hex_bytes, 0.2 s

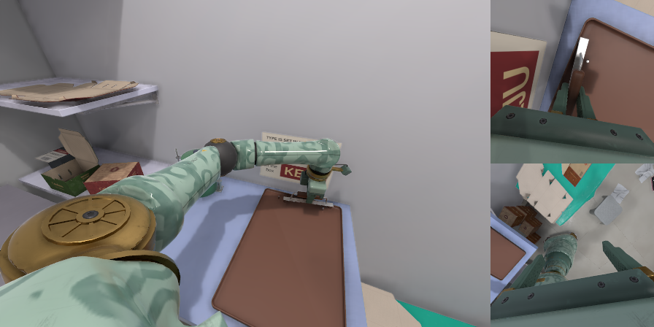R 408 237 -100, 0 100 0, 59 0 -81, 110. L 227 458 486, 4 98 19, -20 20 -96, 17. Base. Head 54 33. Camera 506, 0 54 84, 100 0 0

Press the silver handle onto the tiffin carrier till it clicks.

8008008008008008000007F97E778A800800800FFF800800800800800
